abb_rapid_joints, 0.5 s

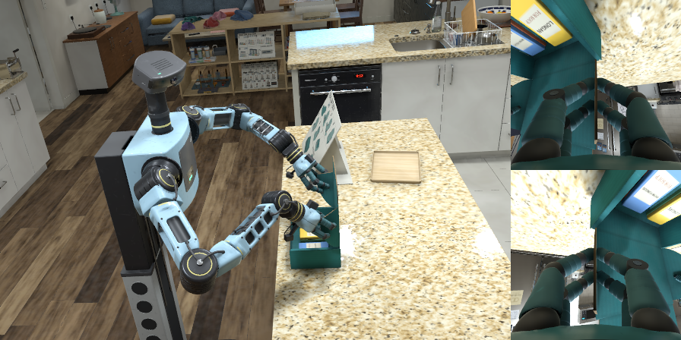R joints 38 52 -48 120 39 -61 -58, 546 -142 1071, 66 31 -68, -44 90 -1, 0, tips 18 -6 129, 19 6 130, -19 6 128, -19 -6 128. L joints 62 55 -74 118 43 -52 -49, 548 118 1070, 64 -35 -69, 48 87 1, 0, tips 18 6 130, 19 -6 130, -19 -6 130, -19 6 130. Torso joints 817. Base. Camera 480 -1425 1969, -10 88 -46, 99 5 -10
T_ROB_R: MoveAbsJ [38.2,51.5,-47.8,119.9,39.2,-60.6,-58.5], vmax, fine, tool0;
T_ROB_R: g_MoveTo 0.0;
T_ROB_R: Set_thumb [18.5,-6.4,129.5];
T_ROB_R: Set_index [18.6,5.7,129.8];
T_ROB_R: Set_middle [-18.6,6.2,128.1];
T_ROB_R: Set_ring [-18.6,-6.1,127.6];
T_ROB_L: MoveAbsJ [61.8,55.2,-74.1,117.8,43.4,-52.1,-48.9], vmax, fine, tool0;
T_ROB_L: g_MoveTo 0.0;
T_ROB_L: Set_thumb [18.4,5.8,129.9];
T_ROB_L: Set_index [18.6,-6.2,130.1];
T_ROB_L: Set_middle [-18.6,-6.2,130.5];
T_ROB_L: Set_ring [-18.6,5.7,130.0];
Set_torso [816.7];
Set_base [0.0,0.0,0.0];

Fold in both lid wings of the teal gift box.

T_ROB_R: MoveAbsJ [27.1,35.4,-60.0,123.4,-20.8,-80.8,-15.8], vmax, fine, tool0;
T_ROB_R: g_MoveTo 0.4;
T_ROB_R: Set_thumb [18.6,19.4,111.7];
T_ROB_R: Set_index [18.6,-32.3,97.8];
T_ROB_R: Set_middle [-18.6,-26.2,103.4];
T_ROB_R: Set_ring [-18.6,25.0,103.9];
T_ROB_L: MoveAbsJ [49.4,37.4,-81.9,121.3,-11.5,-86.0,-1.5], vmax, fine, tool0;
T_ROB_L: g_MoveTo 0.2;
T_ROB_L: Set_thumb [18.5,-21.0,111.0];
T_ROB_L: Set_index [18.6,31.9,97.9];
T_ROB_L: Set_middle [-18.6,33.1,97.2];
T_ROB_L: Set_ring [-18.6,-32.1,99.0];
Set_torso [815.8];
Set_base [0.1,-0.1,0.0];
